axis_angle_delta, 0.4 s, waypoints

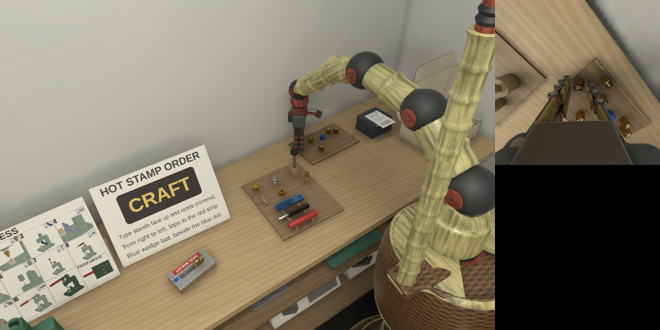R 783 106 43, 0 0 -100, 87 -50 0, 31. Base. Camera -419 681 1113, 72 -20 -66, -34 -94 -9

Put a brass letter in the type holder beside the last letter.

position: 0.0 -0.1 0.0; rotation: 0.81 -0.59 -0.06 0.2; gripper: 0.0
base: 0.0 0.0 0.0
